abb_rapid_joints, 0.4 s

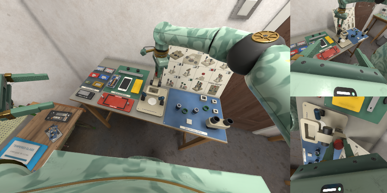R joints 102 1 -107 53 132 -94 150, 589 -21 938, 0 0 -100, 95 32 0, 30. L joints -27 39 68 141 -89 91 -68, 301 331 1097, 60 -70 -38, -78 -62 -10, 110. Torso joints 306. Base. Camera 150 8 1330, 56 6 -82, 11 -99 0
T_ROB_R: MoveAbsJ [102.2,1.5,-107.1,53.5,131.6,-93.9,149.6], vmax, fine, tool0;
T_ROB_R: g_MoveTo 30.1;
T_ROB_L: MoveAbsJ [-26.9,38.8,67.7,141.0,-88.8,91.5,-67.8], vmax, fine, tool0;
T_ROB_L: g_MoveTo 110.0;
Set_torso [305.6];
Set_base [0.0,0.0,0.0];

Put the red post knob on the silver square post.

T_ROB_R: MoveAbsJ [102.1,1.3,-107.0,53.2,131.6,-94.0,149.4], vmax, fine, tool0;
T_ROB_R: g_MoveTo 41.1;
Set_base [0.1,0.1,0.0];
